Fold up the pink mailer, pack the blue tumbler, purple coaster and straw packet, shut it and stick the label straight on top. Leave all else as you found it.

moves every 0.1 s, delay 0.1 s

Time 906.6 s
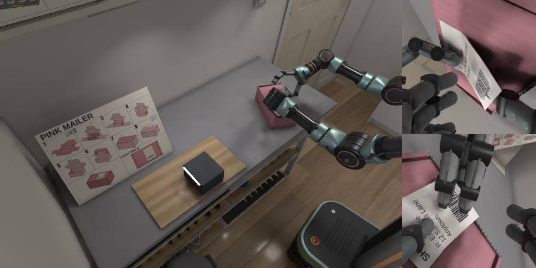C549 R595693486418546465442429541077t500453645i512548647m488548647e701668453 L590697476532559574424562483029t500526645i512480646m488480646e626666376

L494497498t500498501
L492497498t500498500
L490497498t500499500
L488496497
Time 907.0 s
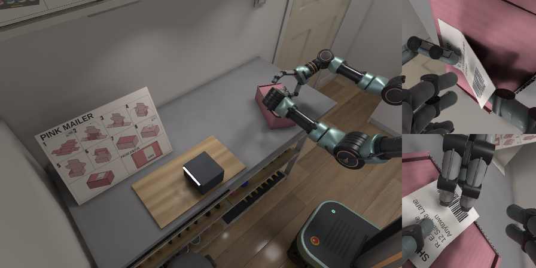C549 R595693486418546465443429541078t500453645i512548647m488548647e701668453 L589697476533559573424563483025t500522646i512480646m488480646e624665376

L485495496
L483496496t500501500
L485498496t500499500
L485497497
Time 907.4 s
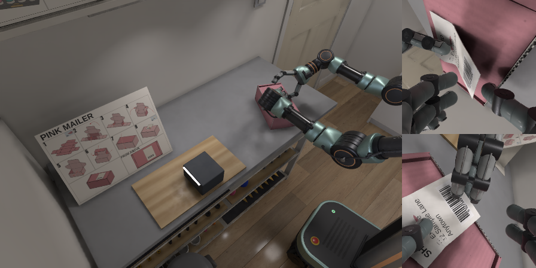C549 R595693486419546465442429541079t500452645i512548647m488548647e701668453 L583696474532559574424562483025t500522646i512480646m488480646e620663375

L490497498
hold
hold
hold
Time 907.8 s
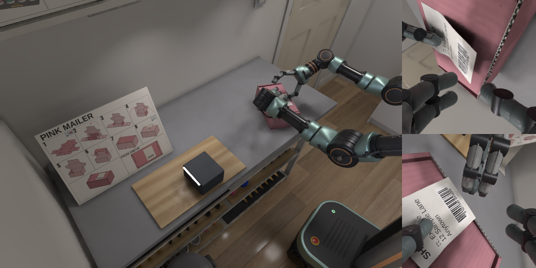C549 R595693486419546464442429541079t500452645i512548647m488548647e701668453 L579695474532559574424562483024t500521646i512480646m488480646e618662375

hold
hold
L500500500
hold
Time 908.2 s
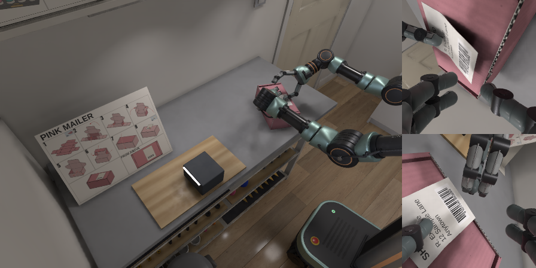C549 R595693486419546464442429541079t500452645i512548647m488548647e701668453 L580695474532559574424562483024t500521646i512480646m488480646e618662375

Rt500479497
hold
hold
R503509499 L506489487
R503507499 L513478474501500499500
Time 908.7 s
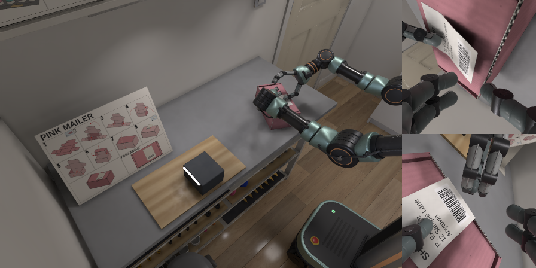C549 R595693486419546464442429541079t500452645i512548647m488548647e701668453 L580694472532559574424562483024t500521646i512480646m488480646e619664374

R504505499 L517473466
R504504498 L517473465
R504504498t500481497 L518473465
Rt500483497 L518472466
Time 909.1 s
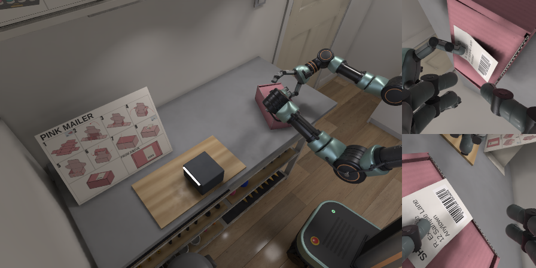C549 R594693486419546465442429541082t500449645i512548647m488548647e701668453 L586684460532559575424563483024t500521646i512480646m488480646e623670365

R505505499 L518472466
Rt500485498 L517473467
Rt500487498 L514479473499501500500
L511484480
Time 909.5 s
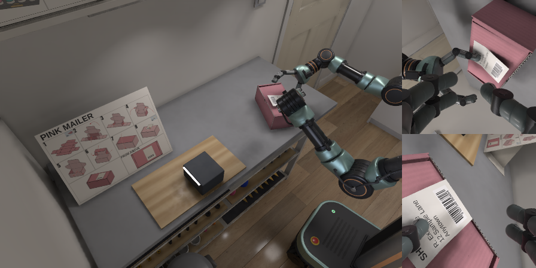C549 R595692486418546465442429541083t500448645i512548647m488548647e701668453 L593672445532559574424562483024t500521646i512480646m488480646e625675352

Rt500488499 L507492490
Rt500489499 L503497497
Rt500490499 L501499500500500500500
R503505499t500490499
Rt500491499
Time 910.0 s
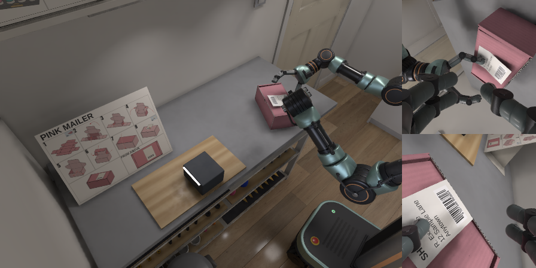C549 R595693486419546465442429541082t500449645i512548647m488548647e701668453 L595670442532559574424562483024t500521646i512480646m488480646e625675350

R503504499
R502499499500501499500t500492500
R498493498
R489488496501501500500t500494500
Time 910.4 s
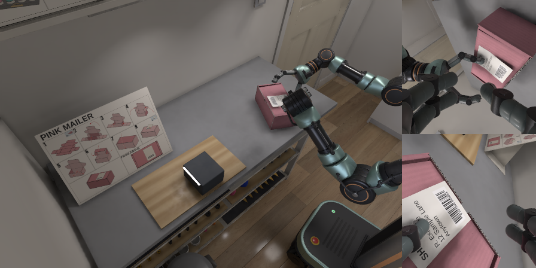C549 R595692486419547465442430541084t500447645i512548647m488548647e701668452 L595670443532559574424562483024t500521646i512480646m488480646e625675350

R480487494t500498500
R474492493t500506501
R472498493t500508501
R478505495
